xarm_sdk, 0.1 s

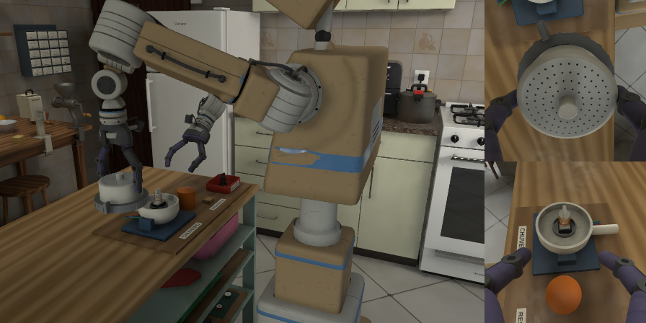R 439 -16 158, 9 76 -64, 99 -12 0, 73, tips 0 -45 146, 0 44 146. L 429 265 207, 0 0 -100, -99 10 0, 94, tips 0 58 146, 0 -53 147. Base. Camera -201 970 562, 38 -87 -32, -92 -40 0
right.set_servo_cartesian([439.1, -15.7, 158.5, 179.6, -50.3, 83.5])
right.set_gripper_position(490)
right.move_thumb(0.0, -45.0, 145.8)
right.move_index(0.0, 44.3, 146.3)
left.set_servo_cartesian([429.2, 264.6, 206.5, 179.9, 0.1, -95.9])
left.set_gripper_position(632)
left.move_thumb(0.0, 57.6, 146.5)
left.move_index(0.0, -52.7, 147.1)
base.move(0.0, 0.0, 0.0)

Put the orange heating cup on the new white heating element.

right.set_servo_cartesian([434.3, -55.2, 148.4, 180.2, -51.8, 80.6])
right.set_gripper_position(491)
right.move_thumb(0.0, -45.2, 145.8)
right.move_index(0.0, 44.7, 146.3)
left.set_servo_cartesian([429.2, 264.7, 206.9, 179.9, 0.2, -95.9])
left.set_gripper_position(530)
left.move_thumb(0.0, 43.4, 147.6)
left.move_index(0.0, -29.9, 146.1)
base.move(0.2, 0.0, 0.0)
